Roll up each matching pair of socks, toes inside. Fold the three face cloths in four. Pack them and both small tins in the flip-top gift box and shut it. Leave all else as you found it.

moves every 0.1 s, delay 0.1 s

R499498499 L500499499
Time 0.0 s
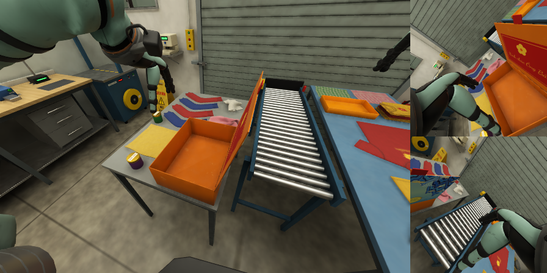C542 R590525316500600500521500598081t513490603i518589604m503590605e617504230 L473539327500600500479500402081t513510603i518411604m503410605e397518294 E512536

E509502
L499498499 E532506
R500499498 E565512
E598518
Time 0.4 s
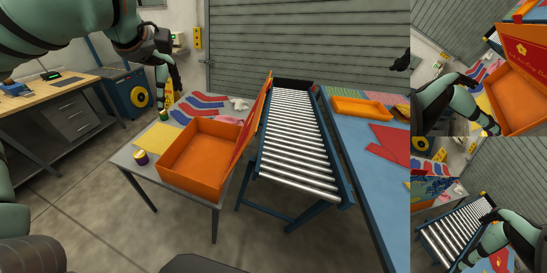C543 R593525313500600500525500597081t513490603i518589604m503590605e617504225 L477539328500600500475500403081t513510603i518411604m503410605e400517298 E515536

E621523
E632525
E628524
L499499499 E610521
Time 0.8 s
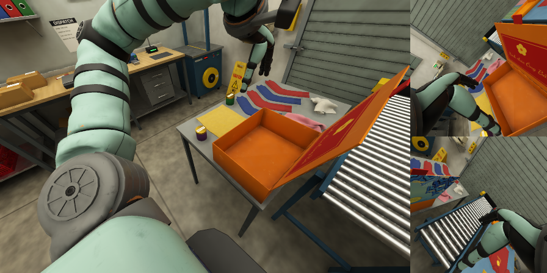C546 R624523252500600500572500570081t513490603i518589604m503590605e598502166 L533537326500600500428500430081t513510603i518411604m503410605e451516341 E546542

E579515
hold
hold
hold
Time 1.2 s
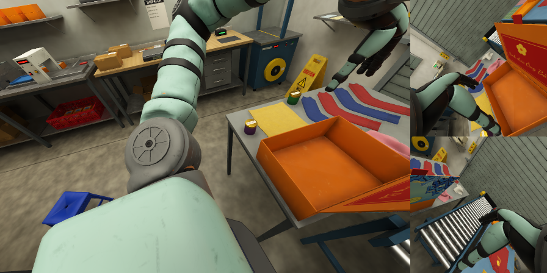C548 R625523211500600500591500542081t513490603i518589604m503590605e572502137 L563537310500600500409500458081t513510603i518411604m503410605e491515351 E565546

hold
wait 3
E496501
E478501
E449502
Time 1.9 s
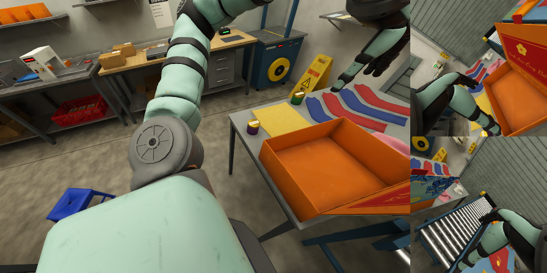C548 R625523210500600500591500542081t513490603i518589604m503590605e572502137 L563537310500600500409500458081t513510603i518411604m503410605e492515351 E566546

E416504
E386505
E366506
E357506
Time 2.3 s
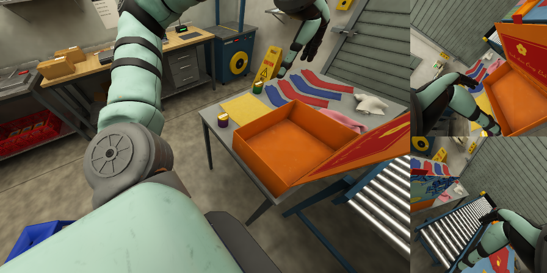C551 R625522249500600500574500567081t513490603i518589604m503590605e596501163 L536536325500600500426500433081t513510603i518411604m503410605e456514343 E548547

E360506
E374506
E400505
E435503
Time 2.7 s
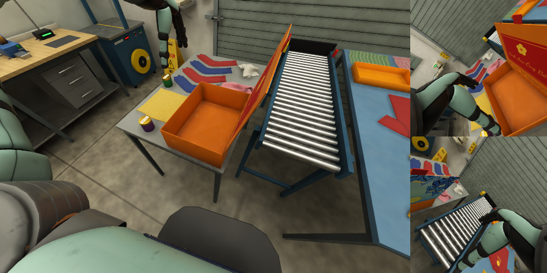C555 R591520318500600500522500597081t513490603i518589604m503590605e617500231 L475534330500600500478500403081t513510603i518411604m503410605e399513298 E513548

hold
hold
hold
hold
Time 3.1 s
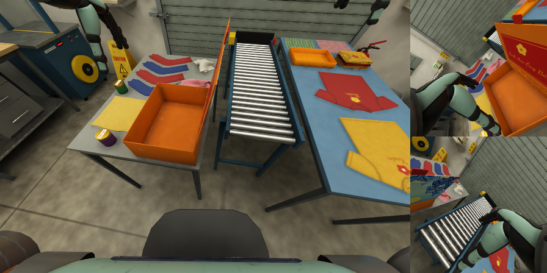C555 R570520336500600500501500600081t513490603i518589604m503590605e614499257 L454534322500600500500500400081t513510603i518411604m503410605e386513275 E500549

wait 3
B500501500
B499504498
B498509497
B497514496
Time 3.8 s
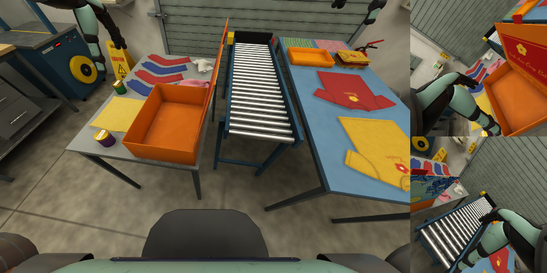C555 R569520336500600500500500600081t513490603i518589604m503590605e613499257 L453534322500600500500500400081t513510603i518411604m503410605e385513274 E500549

B496518494
B496522492
B495526491
B494530490
